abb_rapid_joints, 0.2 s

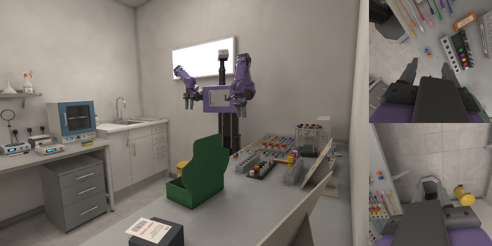R joints 156 29 39 119 -31 -70 78, 438 -134 1148, 16 -1 -99, -4 -100 0, 34. L joints 160 -2 -5 113 13 -59 148, 451 294 1098, -6 11 -99, 72 70 4, 63. Torso joints 831. Base. Camera 1831 692 1262, -84 -53 -14, -53 85 -4
T_ROB_R: MoveAbsJ [156.0,28.6,39.1,119.4,-31.0,-69.8,78.2], vmax, fine, tool0;
T_ROB_R: g_MoveTo 34.3;
T_ROB_L: MoveAbsJ [159.9,-2.5,-5.4,112.6,12.6,-59.1,147.9], vmax, fine, tool0;
T_ROB_L: g_MoveTo 62.9;
Set_torso [830.8];
Set_base [0.0,0.0,0.0];

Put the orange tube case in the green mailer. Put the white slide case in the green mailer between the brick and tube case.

T_ROB_R: MoveAbsJ [156.1,28.7,39.1,119.6,-31.1,-69.7,78.2], vmax, fine, tool0;
T_ROB_L: MoveAbsJ [160.1,-2.5,-5.5,112.8,12.6,-59.1,147.9], vmax, fine, tool0;
Set_base [-5.6,-0.3,7.3];
